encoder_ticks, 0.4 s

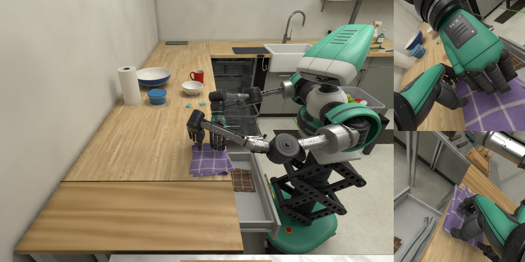R joints 87 3 -56 64 83 -83 -37, 549 119 947, -1 -1 -100, -3 100 -1, 48, tips 15 16 124, 21 78 125, 4 78 125, -13 78 121, -27 81 109. L joints 93 21 -56 45 96 -91 -65, 648 123 949, 0 0 -100, -2 100 0, 48, tips 15 -15 125, 21 -79 126, 4 -79 125, -13 -78 122, -28 -81 109. Torso joints 184. Base. Camera 634 891 1557, 3 -82 -57, -100 -3 -1
3033,2077,1412,2781,2993,1102,1630,48,15,16,124,21,78,125,4,78,125,-13,78,121,-27,81,109,3109,2284,1409,2562,3144,1008,1304,48,15,-15,125,21,-79,126,4,-79,125,-13,-78,122,-28,-81,109,184,0,0,2048

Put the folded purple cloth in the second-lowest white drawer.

3027,2080,1411,2786,2990,1109,1629,48,14,16,124,21,79,125,4,79,126,-13,79,121,-27,80,109,3103,2289,1409,2572,3144,1015,1305,48,15,-16,125,21,-78,126,4,-78,125,-12,-78,121,-28,-80,109,184,0,0,2048
